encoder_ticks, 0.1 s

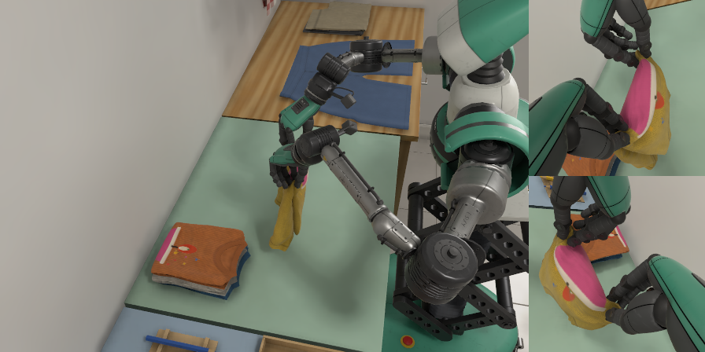R joints 83 17 -64 106 56 -86 41, 463 95 249, 1 1 -100, 78 63 1, 2, tips 13 37 125, 22 54 126, 4 54 127, -13 47 121, -27 49 110. L joints 92 78 -71 125 92 -65 7, 447 208 246, 0 1 -100, -76 65 0, 0, tips 15 -36 125, 20 -51 126, 5 -51 125, -13 -47 122, -28 -49 109. Torso joints 235. Base. Camera 267 1043 1067, 21 -70 -68, -97 -24 -6
2997,2243,1316,3258,2685,1070,2510,2,13,37,125,22,54,126,4,54,127,-13,47,121,-27,49,110,3090,2935,1241,3465,3097,1309,2123,0,15,-36,125,20,-51,126,5,-51,125,-13,-47,122,-28,-49,109,235,0,0,2048

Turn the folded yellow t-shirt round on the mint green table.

2999,2235,1309,3274,2662,1042,2568,0,19,72,110,19,34,118,4,43,121,-13,47,121,-27,49,110,3086,2931,1246,3444,3131,1308,2060,0,18,-70,110,19,-32,118,5,-43,121,-13,-47,122,-28,-49,109,235,0,0,2048
